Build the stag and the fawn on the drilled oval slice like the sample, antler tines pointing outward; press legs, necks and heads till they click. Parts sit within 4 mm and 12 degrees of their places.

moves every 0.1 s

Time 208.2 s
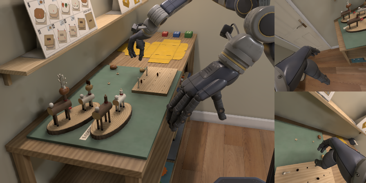C527 R496606551497600504437495578032t515523625i524571625m506570625r490540566l479539560e568534582 L531583377500600500599500513096t515512623i521394624m504394625r487393622l472396602e602589355

R507499531500518500500e504501503
R507500531500517500500e505498503
R507503531500517499500
R506507529500517499500
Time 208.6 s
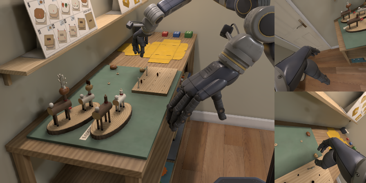C527 R499607564498600504460496592032t515523625i524571625m506570625r490540566l479539560e570534584 L531583377500600500599500513096t515512623i521394624m504394625r487393622l472396602e602589355

R506512527500516500500
R505518523500514500500
R504523518500513500500e496513499
R503528512500511500500e492516496
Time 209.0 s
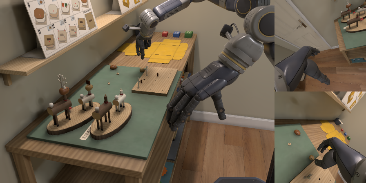C527 R501615575499600504482496598032t515523625i524571625m506570625r490540566l479539560e570540584 L531582377500600500599500513096t515512623i521394624m504394625r487393622l472396602e602589355

R503530508500509500500e492520496
R502526504500505500500e493517496
R501519501e496511497
R501510500
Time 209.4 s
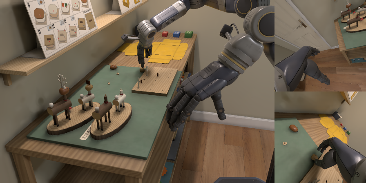C527 R501625577500600503491497600032t515523625i524571625m506570625r490540566l479539560e568546583 L531583377500600500599500513096t515512623i521394624m504394625r487393622l472396602e602589355

hold
hold
hold
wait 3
R501500499
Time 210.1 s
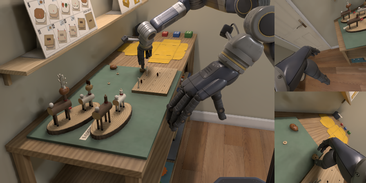C527 R501627577500600504491496599032t515523625i524571625m506570625r490540566l479539560e568547583 L531583377500600500599500513096t515512623i521394624m504394625r487393622l472396602e602589355

hold
hold
hold
R501494500t500497499i500502500m500503500
R501489500
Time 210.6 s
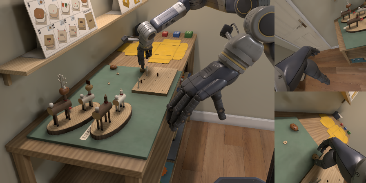C527 R501627577500600504490496599032t515523625i524571625m506570625r490540566l479539560e568547583 L531583377500600500599500513096t515512623i521394624m504394625r487393622l472396602e602589355

R501489501500503500500
R501492500500506500500t500499500
R500498500500507500500
R500504500500508500500
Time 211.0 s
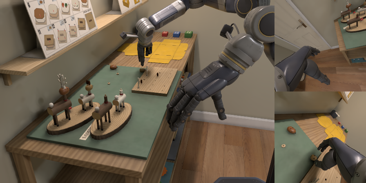C527 R501623577500600504498496600037t515521624i524573625m506573625r490540566l479539560e567546582 L531583377500600500599500513096t515512623i521394624m504394625r487393622l472396602e602589355

R501509499500506501500
R501511500501503500500
R501507500
R501502500500501500500
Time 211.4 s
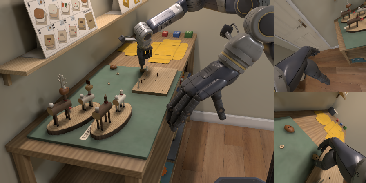C527 R501627577501600504504496600037t515521624i524573625m506573625r490540566l479539560e565549581 L531583377500600500599500513096t515512623i521394624m504394625r487393622l472396602e602589355

R501499500e500497500
Re499496499
hold
hold
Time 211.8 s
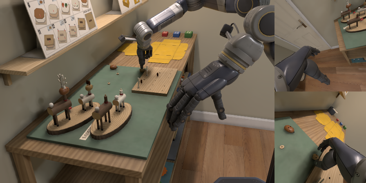C527 R501627577500600504504496600037t515521624i524573625m506573625r490540566l479539560e564548581 L531582377500600500599500513096t515512623i521394624m504394625r487393622l472396602e602589356

hold
hold
R501504500500504500500
R502510500500508500500
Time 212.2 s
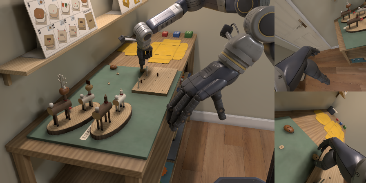C527 R501628577501600504507496600037t515521624i524573625m506573625r490540566l479539560e564549580 L531583377500600500599500513096t515512623i521394624m504394625r487393622l472396602e602589356

R502512500500506500500
R501511500
R501509500500501501500
R501507500
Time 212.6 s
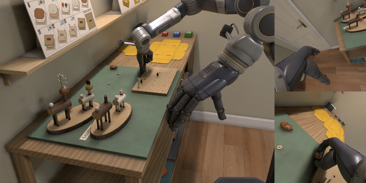C527 R501633577500600504513496599037t515521624i524573625m506573625r490540566l479539560e563553579 L531583377500600500599500513096t515512623i521394624m504394625r487393622l472396602e602589356

R501503500
hold
hold
Rt500504500i500496500m500495500
hold
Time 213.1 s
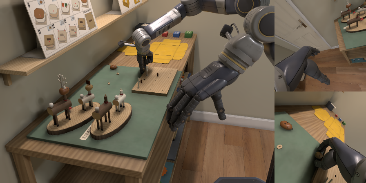C527 R501634576500600504513496599037t515521624i524573625m506573625r490540566l479539560e563554579 L531583377500600500599500513096t515512623i521394624m504394625r487393622l472396602e602589356

Rt500504500m500495500
Rt500503500i500496500m500495500
Rt500503500m500495500
Rt500503500i500496500m500495500
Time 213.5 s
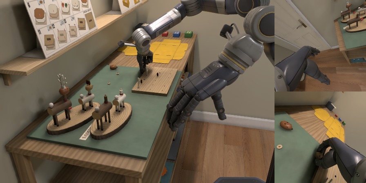C527 R501634577500600504513496599025t515526624i524567625m506565625r490540566l479539560e563554579 L531583377500600500599500513096t515512623i521394624m504394625r487393622l472396602e602589356

Rt500503500i500496500m500495500
Rt500504500i500496500m500495500
Rt500499500i500496500m500501500
Ri500498500m500502500
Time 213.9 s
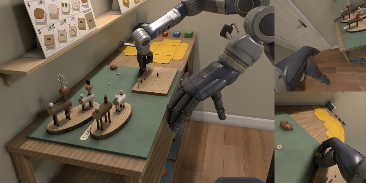C527 R501634577500600504513496599020t515527624i524563625m506562626r490540566l479539560e563554579 L531583377500600500599500513096t515512623i521394624m504394625r487393622l472396602e602589356

Rt500504499i499499500m500497499
Rt501511498i499498499m500494498r500500497l500500498
Rt501507499m500495499
Rt500505499m500497499r500500497l501500497
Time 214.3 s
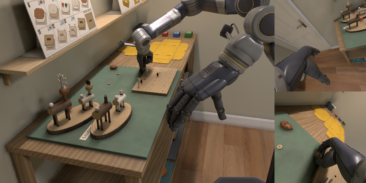C527 R501634577500600504513496599018t515529624i524563625m506561625r490540565l479539559e563554579 L531583377500600500599500513096t515512623i521394624m504394625r487393622l472396602e602589356

R501497500t500505499i500497499r500500497
R500491500500499500500t500507498i499496499m500496498l501501498
R497488501500495500500r500500497l500500498
R493490502500490500500t500508498i499496499m500495498r500500497l500500498
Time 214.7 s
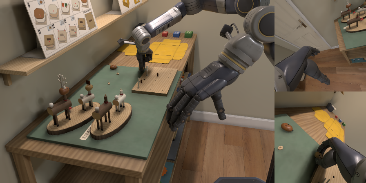C527 R501631577500600504511496599018t515529624i523562625m506561625r490540561l479540556e563552579 L531583377500600500599500513096t515512623i521394624m504394625r487393622l472396602e602589356

R489493503500486500500l500500498e501491502
R487496505500484500500r500501497l500501498e501491502
R486499505500482500500t500509498i500496499l500501498
R486499504500482500500l500501498
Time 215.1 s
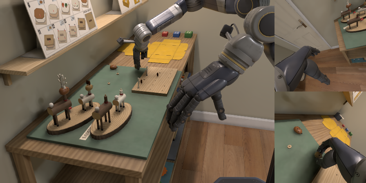C527 R496629578500600504489496599018t515529624i523562625m507561625r490541558l479540553e565549581 L531583377500600500599500513096t515512623i521394624m504394625r487393622l472396602e602589355

R487500504500482500500r500501499
R486500505500482501500l500501499
R487502504500484501500i499495499r500501499e504499503
R490505503500487501500t500510498m499495498r499501499e503500502
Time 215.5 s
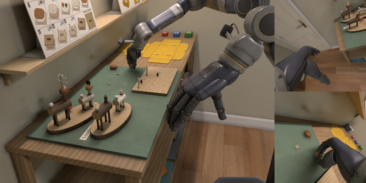C527 R489629580499600504463496593018t515529624i524562625m507561625r490542557l478541551e567548582 L531582377500600500599500513096t515512623i521394624m504394625r487393622l472396602e601590355

R493507502500491501500r499501499e500503500
R498509501
R500508500
R501504500t501511497m500494498
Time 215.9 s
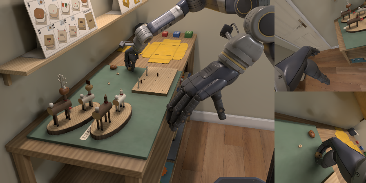C527 R486633581498600504453496588017t514529624i524562625m506561625r490542556l478542551e567550582 L531583377500600500599500513096t515512623i521394624m504394625r487393622l472396602e602589355

R501500500
Ri499495498
hold
hold
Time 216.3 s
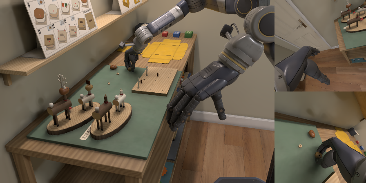C527 R486634581497600504453495588017t514529624i524562625m506561625r489542556l478542551e567550582 L531583377500600500599500513096t515512623i521394624m504394625r487393622l472396602e602589355

Rt501505499i500497500m500497499
Rt500501500i500500501m500499500
Rt500498500i500501500m500502500
Rt500497500i500503500m500503500
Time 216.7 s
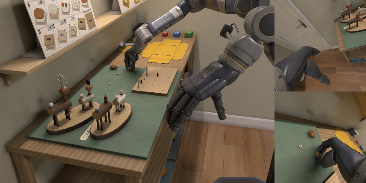C527 R486634581497600504453495588019t515528624i524563626m506561626r489542556l478542551e567550582 L531583377500600500599500513096t515512623i521394624m504394625r487393622l472396602e602589355

Rt500496500i500504500m500504500
Rt500493500i500508500m500510500r500499502l500499501
Rt500495500i500508500r501497503l500500503
Rr500498506l500499503
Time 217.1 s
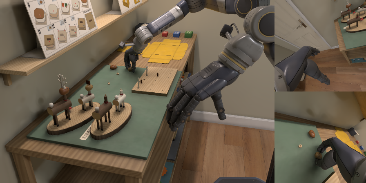C527 R486634581497600504453495588034t515522624i524570626m506570626r490541558l478541552e567550582 L531583377500600500599500513096t515512623i521394624m504394625r487393622l472396602e602589355

Rr500499504l501497504
Rr500500503l501498505
Rr500500502
Rr500500502l500501503
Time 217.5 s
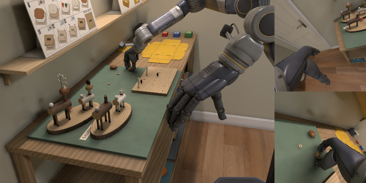C527 R486634581497600504453495588037t514521624i524573626m506572626r490540562l478539558e567550582 L531583377500600500599500513096t515512623i521394624m504394625r487393622l472396602e602589355

Rr500500502l500500502
Rr500500502
R501496500r500500502
R501490500
R501484500
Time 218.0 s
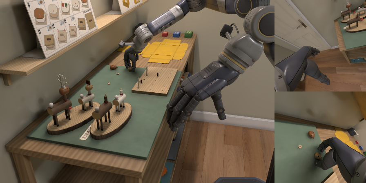C527 R486633581497600504453495588037t514521624i524573626m506572626r490540565l478539560e567549583 L531583377500600500599500513096t515512623i521394624m504394625r487393622l472396602e602589355

R501482500
R501486500
R501493500
hold
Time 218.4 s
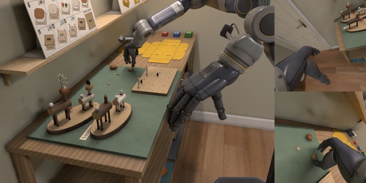C527 R486626581497600504453495588037t514521624i524573626m506572626r490540566l478539560e568546584 L531583377500600500599500513096t515512623i521394624m504394625r487393622l472396602e602589355

hold
hold
R500506499499499499500
R500512498499498499500e496505497
R500513499e496505497
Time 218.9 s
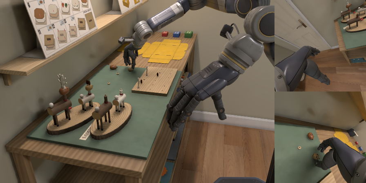C527 R486629581498600503452497587037t514521624i524573626m506572626r490540566l478539560e567547583 L531582377500600500599500513096t515512623i521394624m504394625r487393622l472396602e602589355

R500511500e498506498
R501509500e496506497
R501507500
R501504500
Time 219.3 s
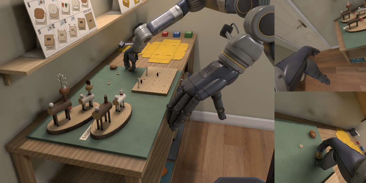C527 R486634581498600503451497587037t514521624i524573626m506572626r490540566l478539560e567549582 L531582377500600500599500513096t515512623i521394624m504394625r487393622l472396602e602589356

hold
hold
Rt501505500i500494500m500494500
hold
Rt500505500i500494500m500494500
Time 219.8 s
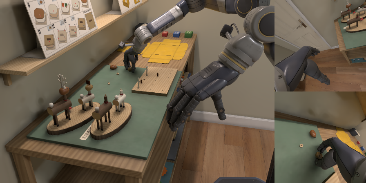C527 R486634581498600503451497587030t515524624i524569626m506568626r490540566l478539560e567550582 L531583377500600500599500513096t515512623i521394624m504394625r487393622l472396602e602589356

Rt500504500i500493500m500494500
Rt500504500i500493500m500494500
Rt500504500i500493500m500494500
Rt500502500i500493500m500494500
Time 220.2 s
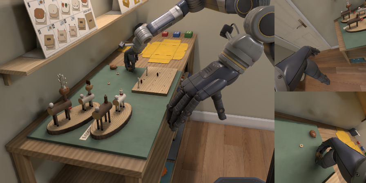C527 R486634581498600503451497587020t515527625i524562626m506562626r490540566l478539560e567550582 L531583377500600500599500513096t515512623i521394624m504394625r487393622l472396602e602589356

Rt500503499i500497499m500498499
Rt500508498i499496498m500497498r500500499l501500499
Rt501513496i499496497m500496497r500500497l501500497
R501496500t501514497i499495498
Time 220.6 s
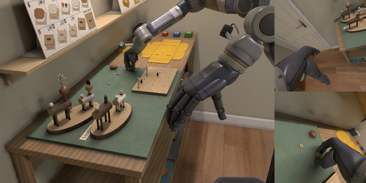C527 R486634581498600503451497587018t515527624i524560626m506561625r490540565l479539559e567550582 L531583377500600500599500513096t515512623i521394624m504394625r487393622l472396602e602589356

R501489500i499494498m500495498r500500497
R501478500r500500497l501501497
R501468498500499500500
R501462496500498500500r500500497e505478503
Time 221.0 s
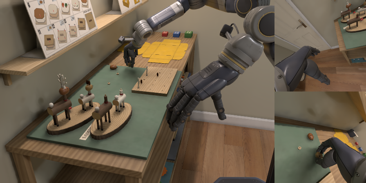C527 R486627580498600503451497587017t515529624i524561625m506561625r490540561l479539556e568545584 L531583377500600500599500513096t515512623i521394624m504394625r487393622l472396602e602589356

R501460494500497500500r500501497l500500498e503476501
R500461490500495500500e503478500
R500465487500495500500r500501498l500500498e504481500
R500471484500495500500e501484498
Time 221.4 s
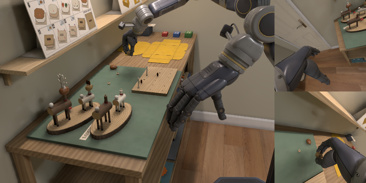C527 R486609576498600503445496584017t515529624i524561625m506561625r490541558l479540553e570535584 L531583377500600500599500513096t515512623i521394624m504394625r487393622l472396602e602589355

R500477481500496500500
R500483476500496500500t502512497r500501499l500501499
R500489473500495500500
R500494466500494500500e489495491
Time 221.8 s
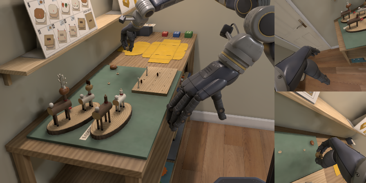C527 R485601566498600503440496580017t515529624i524561625m506561625r490541557l478541552e569531582 L531583377500600500599500513096t515512623i521394624m504394625r487393622l472396602e602589355

R499497458500493500500r499501499l500501499e484496487
R499499452500492500500e481499484
R499500449500491500500e480502483
R499499448500490500500e479503481
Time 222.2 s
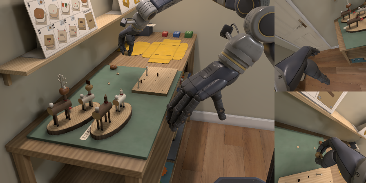C527 R484600546497600503430496572017t516529624i524561625m506561625r490542556l478542551e561530576 L531583377500600500599500513096t515512623i521394624m504394625r487393622l472396602e602589355

R499499447499490500500e478503478
R499500447499491500500e478501475
R499500448500491500500e478502473
R499499448500491500500e479504472
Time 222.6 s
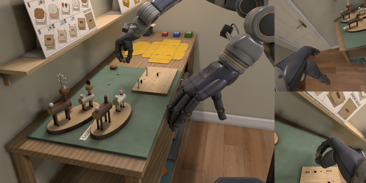C527 R482600522497600503421496561017t516529624i524561625m506561625r490542556l478542551e551531566 L531583377500600500599500513096t515512623i521394624m504394625r487393622l472396602e602589355

R499500448500491500500e480504470
R499500448500491500500e481504468
R499499448499491500500e483504467
R499499450499492501500
